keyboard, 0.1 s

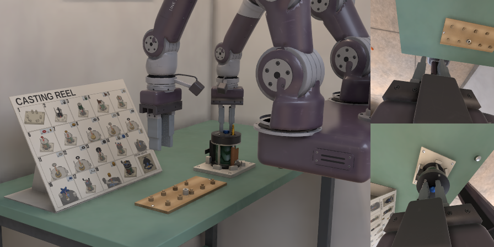R 128 372 1680, 0 100 -1, 100 0 -5, 18. L -51 315 1256, 0 100 0, 59 0 81, 32. Base. Camera 1348, 0 21 98, 100 -1 0

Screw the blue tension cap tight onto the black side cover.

R> e2 z10
